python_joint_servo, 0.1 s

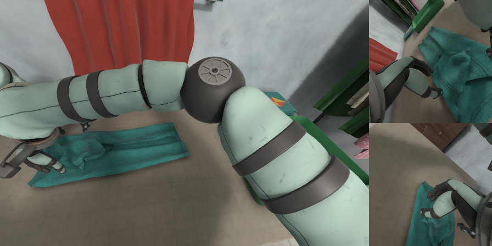R joints 129 16 -97 71 121 -62 39, 535 170 785, -14 -22 -96, 50 83 -26, 30, tips 12 18 104, 17 61 105, 4 61 105. L joints 90 48 -48 63 134 -97 -31, 668 148 780, 0 0 -100, 0 100 0, 46, tips 13 -10 104, 18 -69 106, 3 -69 105. Torso joints 76. Base. Head -21 24. Camera 281 -30 1161, 63 -32 -70, -32 -94 14
right.servo_j([2.258, 0.284, -1.688, 1.244, 2.120, -1.085, 0.672])
right.gripper.move(0.030)
right.move_thumb(0.012, 0.018, 0.104)
right.move_index(0.017, 0.061, 0.105)
right.move_middle(0.004, 0.061, 0.105)
left.servo_j([1.562, 0.844, -0.831, 1.105, 2.339, -1.684, -0.541])
left.gripper.move(0.046)
left.move_thumb(0.013, -0.010, 0.104)
left.move_index(0.018, -0.069, 0.106)
left.move_middle(0.003, -0.069, 0.105)
torso.move(0.076)
base.move(0.000, 0.000, 0.000)
head.move(-0.359, 0.422)

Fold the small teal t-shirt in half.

right.servo_j([2.256, 0.393, -1.668, 1.369, 2.089, -1.061, 0.639])
right.gripper.move(0.031)
right.move_middle(0.004, 0.061, 0.106)
left.servo_j([1.596, 0.819, -0.840, 1.114, 2.331, -1.680, -0.494])
left.move_index(0.018, -0.068, 0.106)
left.move_middle(0.003, -0.068, 0.105)
